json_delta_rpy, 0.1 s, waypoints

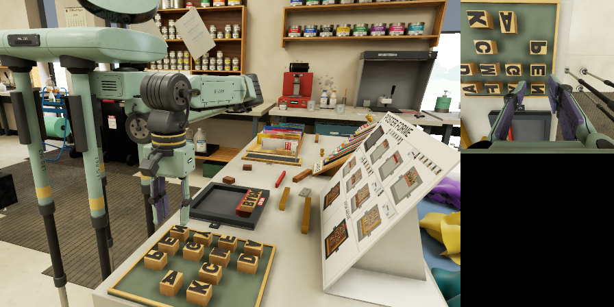R 517 -359 76, 0 1 -100, -100 0 0, 41. Base. Camera 787 -818 365, -29 91 -29, 95 31 2

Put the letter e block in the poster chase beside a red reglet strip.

{"arm": {"position": {"x": -4.2, "y": -19.1, "z": -8.8}, "rotation": {"roll": -0.6, "pitch": -0.1, "yaw": -0.1}}, "base": {"forward": 0.3, "left": -0.4, "turn_left": 0.0}}
